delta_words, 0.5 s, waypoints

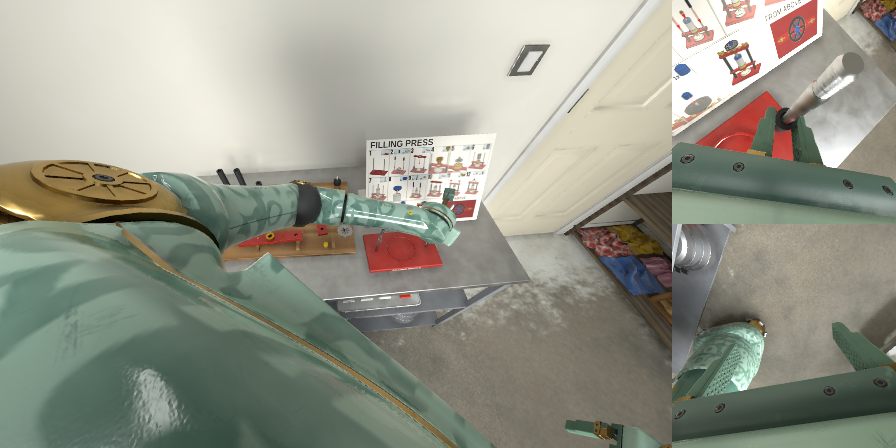R 548 637 -115, 0 100 0, 77 0 -64, 110. L 303 557 375, 45 77 44, 70 0 -71, 20. Base. Head 40 55. Camera 1481, 0 82 58, 100 0 0

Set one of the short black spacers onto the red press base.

R right 0 L left 2 down 64 away 1 tipaway 0 close 10
